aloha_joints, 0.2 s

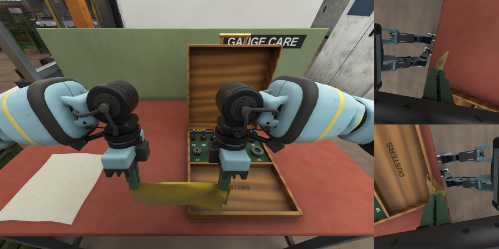R joints 113 30 -82 118 -70 97 0, 338 -90 177, -27 1 -96, -96 1 27, 2. L joints 110 37 -79 121 -70 100 -3, 339 132 180, -28 -1 -96, 96 1 -28, 3. Torso joints 446. Base. Head 0 41. Camera 175 0 517, 75 0 -66, 0 -100 0
[1.924, 0.653, -1.381, 2.108, -1.215, 1.748, -0.057, 0.03, 1.964, 0.531, -1.436, 2.058, -1.218, 1.689, 0.005, 0.02, 0.446, 0.000, 0.000, 0.000, 0.003, 0.721]

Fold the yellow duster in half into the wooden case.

[1.921, 0.559, -1.390, 2.090, -1.211, 1.721, 0.018, 0.05, 1.969, 0.633, -1.446, 2.128, -1.194, 1.692, -0.026, 0.02, 0.446, 0.000, 0.000, 0.000, 0.003, 0.721]
